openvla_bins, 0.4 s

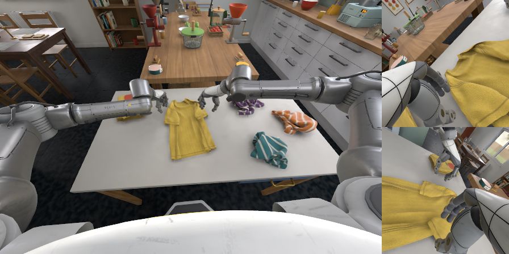R 93 -102 688, 0 59 80, -89 -37 27, 43, tips 14 21 134, 25 80 136, 7 81 135, -11 81 131. L -163 -113 748, 0 59 80, -26 78 -57, 37, tips 14 -24 134, 24 -78 136, 7 -78 136, -12 -78 132. Base. Camera 1412, 0 -60 -80

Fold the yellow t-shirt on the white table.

112 163 107 128 101 93 106 128 128 128 128 128 128 128 128 128 128 128 128 135 147 129 127 121 118 92 128 128 128 128 128 128 128 128 128 128 128 128 128 128 128
